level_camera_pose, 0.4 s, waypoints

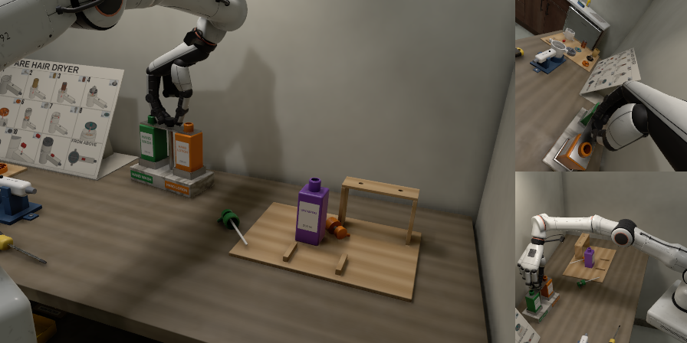R -203 306 1103, 0 100 0, -91 -1 42, 21, tips 21 45 177, 34 87 179, 9 87 178, -14 57 93, -30 55 84. Base. Camera 1306, 1 37 93, 100 -4 0
R449576526500600500409499542021t500500500i500500500m500500500r500500500l500500500 B500500500

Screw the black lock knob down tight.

R449576526500600500429499570004t501512497i499492498m500496498r500500493l501502493 B500501500
